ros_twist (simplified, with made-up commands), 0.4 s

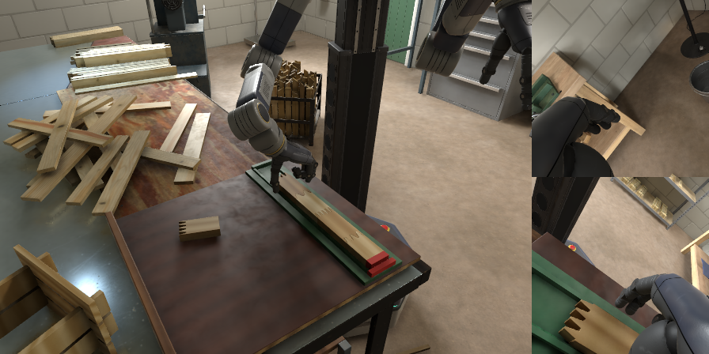R 314 -329 50, -1 0 -100, -35 94 1, 72, tips 15 3 124, 24 90 125, 6 90 125, -10 40 66, -21 39 60. L 509 12 324, 0 0 -100, -100 0 0, 96, tips 15 12 123, 21 -106 124, 4 -106 125, -13 -107 122, -28 -104 102. Base. Camera 1075 -525 599, -82 14 -56, 19 98 -3

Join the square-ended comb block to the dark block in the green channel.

right_twist: {linear: {x: 0.017, y: -0.043, z: 0.086}, angular: {x: 0.01, y: 0.00, z: -0.37}}
right_gripper: {position: 0.072}
right_thumb: {thumb_x: 0.000, thumb_y: 0.000, thumb_z: 0.000}
right_index: {index_x: 0.000, index_y: 0.000, index_z: 0.000}
right_middle: {middle_x: 0.000, middle_y: 0.000, middle_z: 0.000}
right_ring: {ring_x: 0.000, ring_y: 0.000, ring_z: 0.000}
right_little: {little_x: 0.000, little_y: 0.000, little_z: 0.000}
left_twist: {linear: {x: 0.000, y: 0.000, z: 0.000}, angular: {x: 0.00, y: 0.00, z: 0.00}}
left_gripper: {position: 0.096}
left_thumb: {thumb_x: 0.000, thumb_y: 0.000, thumb_z: 0.000}
left_index: {index_x: 0.000, index_y: 0.000, index_z: 0.000}
left_middle: {middle_x: 0.000, middle_y: 0.000, middle_z: 0.000}
left_ring: {ring_x: 0.000, ring_y: 0.000, ring_z: 0.000}
left_little: {little_x: 0.000, little_y: 0.000, little_z: 0.000}
cmd_vel: {linear: {x: 0.000, y: 0.000}, angular: {z: 0.000}}
